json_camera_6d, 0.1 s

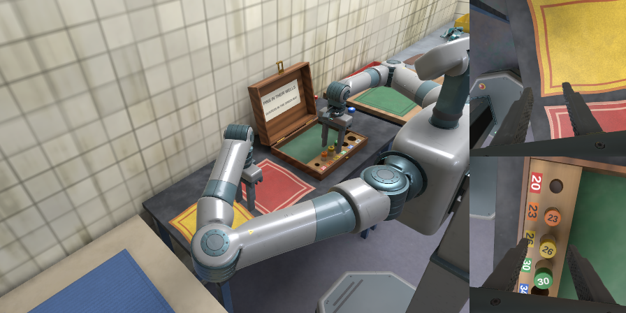R 413 -40 1402, 8 79 61, -66 -41 62, 60. L 34 150 1068, 9 79 61, -67 -41 62, 46. Base. Camera 933, -8 -79 -61
{"right": {"position": [0.413, -0.040, 1.402], "rotation": [-0.743, 0.454, -0.491, -0.664, -0.412, 0.624], "gripper": 0.060}, "left": {"position": [0.034, 0.150, 1.068], "rotation": [-0.741, 0.460, -0.490, -0.666, -0.409, 0.624], "gripper": 0.046}, "base": [0.000, 0.000, 0.000]}

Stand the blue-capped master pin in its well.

{"right": {"position": [0.425, -0.087, 1.402], "rotation": [-0.743, 0.453, -0.492, -0.664, -0.413, 0.623], "gripper": 0.060}, "left": {"position": [0.034, 0.150, 1.068], "rotation": [-0.741, 0.460, -0.490, -0.666, -0.409, 0.623], "gripper": 0.046}, "base": [0.000, 0.000, 0.000]}
